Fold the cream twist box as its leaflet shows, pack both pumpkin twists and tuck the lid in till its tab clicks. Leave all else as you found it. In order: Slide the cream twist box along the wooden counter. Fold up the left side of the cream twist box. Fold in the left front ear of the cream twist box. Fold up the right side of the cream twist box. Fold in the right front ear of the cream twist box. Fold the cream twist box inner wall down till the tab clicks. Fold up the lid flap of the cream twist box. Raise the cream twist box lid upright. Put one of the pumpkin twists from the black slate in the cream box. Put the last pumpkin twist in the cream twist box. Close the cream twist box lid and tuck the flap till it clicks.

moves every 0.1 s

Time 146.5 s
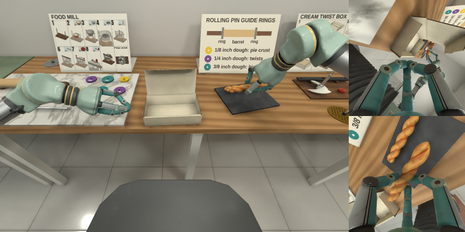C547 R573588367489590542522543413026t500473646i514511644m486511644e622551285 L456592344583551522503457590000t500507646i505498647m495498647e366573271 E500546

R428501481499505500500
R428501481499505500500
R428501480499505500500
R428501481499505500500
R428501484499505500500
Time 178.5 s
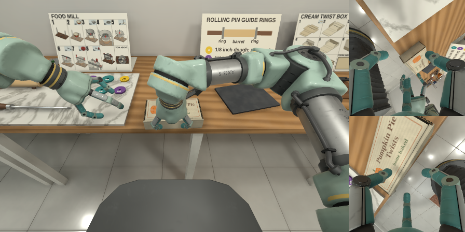C547 R497595331499593538503538407073t500455647i539522646m461523646e567542316 L446583339548582531488471595089t500552646i546474646m454474647e366555274 E500546

hold
R519494503499499503500
R538488508499499506500
R556483513498499509500
R562482514498498510500
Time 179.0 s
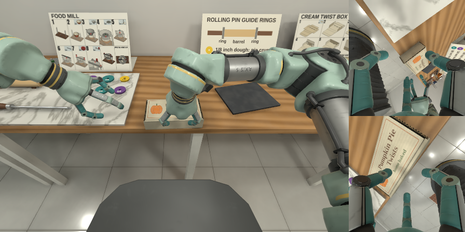C547 R506592334494593537502537407073t500455647i539522646m461523646e579542313 L446583339548582531488471595089t500552646i546474646m454474647e367555274 E500546

R563482515498498510500
R562481515498498510500
R561481515498498510500
R562481515498498510500
R562482515498498510500
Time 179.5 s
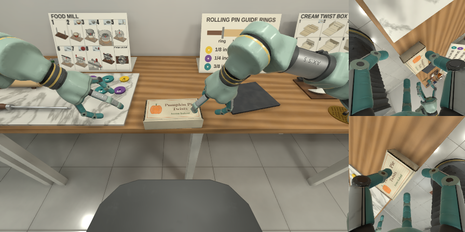C547 R529584340480592534500534406073t500455647i539522646m461523646e607546299 L445583339548582531488471595089t500552646i546474646m454474647e366555274 E500546

R559483514498498509500
R543487510499499507500
hold
hold
R501500499
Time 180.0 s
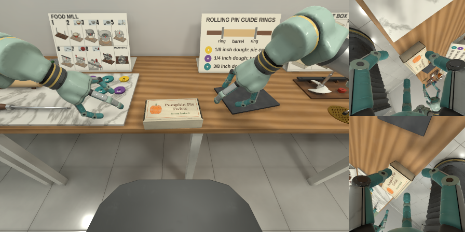C547 R545579344472590532499533406073t500455647i539522646m461523646e619548289 L445583339548582531488471595089t500552646i546474646m454474647e366555274 E500546

hold
hold
hold
R500500498
hold
